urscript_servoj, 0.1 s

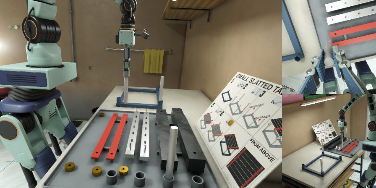R joints 20 11 30 128 -9 43 15, 383 48 229, 0 -1 -100, 2 -100 1, 18. Torso joints 418. Base. Camera 473 -753 362, -2 96 -28, 100 4 5
servoj([0.3425, 0.1878, 0.5225, 2.2294, -0.1506, 0.7540, 0.2625])
rq_move(222)
set_torso([0.418])
set_base([0.000, 0.000, 0.0000])

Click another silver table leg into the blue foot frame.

servoj([0.2135, 0.1802, 0.5727, 2.2412, -0.1416, 0.7533, 0.4348])
rq_move(239)
set_base([0.000, 0.000, -0.0001])
